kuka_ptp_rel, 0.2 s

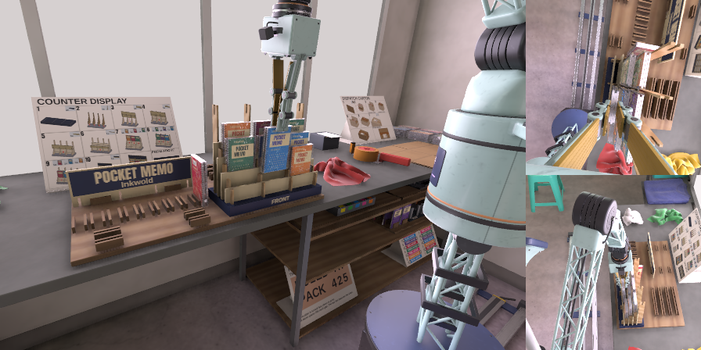R joints -36 31 124 -12 23 -13, 551 342 244, 8 -5 -100, 87 -49 9, 15. Torso joints 251. Base. Camera 258 1009 354, 42 -84 -34, -89 -46 4

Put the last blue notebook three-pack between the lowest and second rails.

PTP_REL {A1 0.08, A2 1.01, A3 0.31, A4 -0.97, A5 -1.48, A6 0.93}
GRIP(12.2)
